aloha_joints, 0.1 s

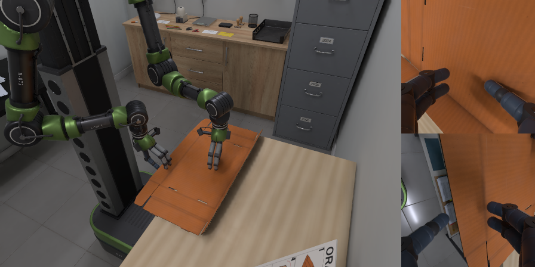R joints -44 -28 118 3 -93 48, 294 -89 816, 59 -4 -81, 81 -6 59, 51, tips 0 -35 145, 12 34 147, -12 34 147. L joints -22 7 89 -5 -99 -58, 489 -10 835, 11 -56 -82, -15 81 -57, 47, tips 0 31 144, 12 -33 147, -12 -33 147. Torso joints 683. Base. Camera 790 -667 1595, -37 67 -64, 89 45 -4
[-0.389, 0.124, 1.557, -0.080, -1.728, -1.005, 0.37, 0.000, 0.031, 0.144, 0.012, -0.033, 0.147, -0.012, -0.033, 0.147, -0.775, -0.491, 2.061, 0.053, -1.619, 0.846, 0.41, 0.000, -0.035, 0.145, 0.012, 0.034, 0.147, -0.012, 0.034, 0.147, 0.683, 0.000, 0.000, 0.000]

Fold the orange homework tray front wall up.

[-0.382, 0.116, 1.531, -0.076, -1.693, -1.007, 0.66, 0.000, 0.067, 0.143, 0.012, -0.033, 0.147, -0.012, -0.033, 0.147, -0.679, -0.448, 2.050, 0.049, -1.657, 0.688, 0.40, 0.000, -0.035, 0.146, 0.012, 0.033, 0.146, -0.012, 0.033, 0.146, 0.682, 0.000, 0.000, 0.000]
